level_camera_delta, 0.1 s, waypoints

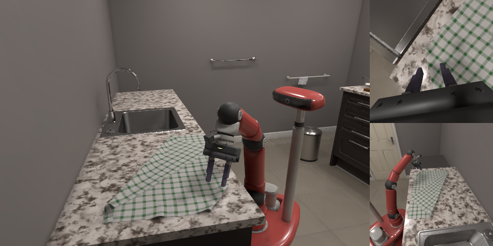R 89 432 666, -23 91 -34, -85 -2 52, 43. Camera 1415, -1 33 94, 100 3 0

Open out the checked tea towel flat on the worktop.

R505524500516502494493
